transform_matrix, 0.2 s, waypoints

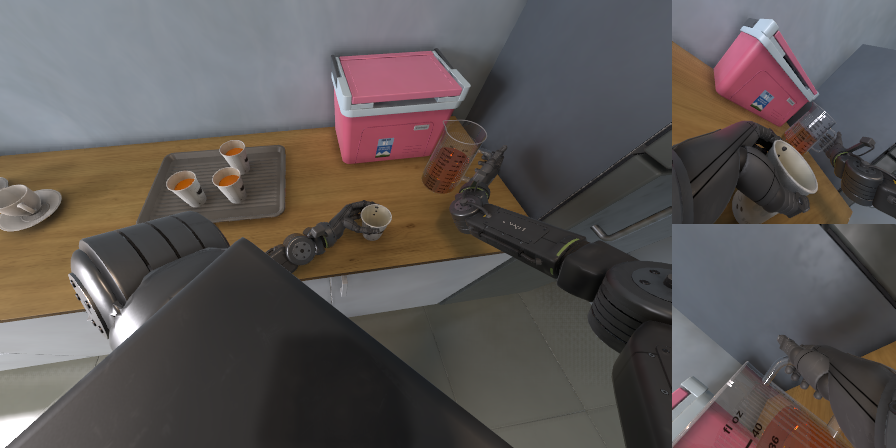R 718 35 130, 70 72 0, 72 -70 0, 0, tips 54 80 67, 20 67 88, 4 71 93, -11 66 89, -26 58 77. L 416 153 74, 52 -85 -5, -85 -53 0, 58, tips 13 -5 105, 18 -76 105, 3 -75 105, -11 -73 102, -23 -74 91. Camera 108 43 540, 43 32 -84, 60 -80 0
right matrix: -0.001 0.719 0.695 0.718 -0.001 -0.695 0.719 0.035 1.000 0.000 0.002 0.130; gripper: 0.000; thumb: 0.054 0.080 0.067; index: 0.020 0.067 0.088; middle: 0.004 0.071 0.093; ring: -0.011 0.066 0.089; little: -0.026 0.058 0.077
left matrix: 0.030 -0.851 0.525 0.416 -0.039 -0.525 -0.850 0.153 0.999 0.005 -0.049 0.074; gripper: 0.058; thumb: 0.013 -0.005 0.105; index: 0.018 -0.076 0.105; middle: 0.003 -0.075 0.105; ring: -0.011 -0.073 0.102; little: -0.023 -0.074 0.091

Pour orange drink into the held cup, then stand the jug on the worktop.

right matrix: -0.003 0.725 0.689 0.718 -0.004 -0.689 0.725 0.035 1.000 -0.001 0.005 0.130; thumb: 0.054 0.081 0.067; index: 0.019 0.054 0.080; middle: 0.004 0.056 0.085; ring: -0.010 0.053 0.081; little: -0.025 0.048 0.070
left matrix: -0.001 -0.862 0.506 0.413 -0.030 -0.506 -0.862 0.154 1.000 -0.016 -0.025 0.078; gripper: 0.042; thumb: 0.012 -0.013 0.105; index: 0.018 -0.070 0.105; middle: 0.003 -0.073 0.105; ring: -0.010 -0.071 0.102; little: -0.023 -0.072 0.091
